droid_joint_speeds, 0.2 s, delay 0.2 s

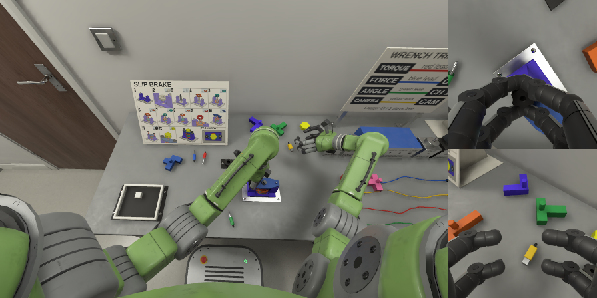R joints 35 -5 58 46 83 -105 46, 588 -315 120, 55 55 -62, 70 -71 0, 39, tips 19 -28 130, 18 27 130, -18 28 130, -18 -27 131. L joints -43 -7 56 64 62 -150 -112, 390 -98 102, -1 -1 -100, 80 -61 0, 0, tips 20 1 145, 18 -6 146, -18 -2 145, -18 5 146. Torso joints 728. Base. Head 2 57. Camera 103 1 761, 55 2 -84, 4 -100 0

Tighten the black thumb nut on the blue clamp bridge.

[0.00, 0.00, 0.01, 0.00, 0.00, 0.00, 0.01, 0.69, 0.000, 0.000, 0.000, 0.000, 0.000, 0.000, 0.000, 0.000, 0.000, 0.000, 0.000, 0.000, -0.01, 0.01, -0.09, 0.10, -0.02, 0.00, -0.35, 0.88, 0.000, 0.065, 0.013, 0.000, -0.073, 0.020, 0.000, -0.074, 0.018, 0.000, 0.078, 0.020, -0.002, 0.000, 0.000, 0.00, 0.00, 0.00]
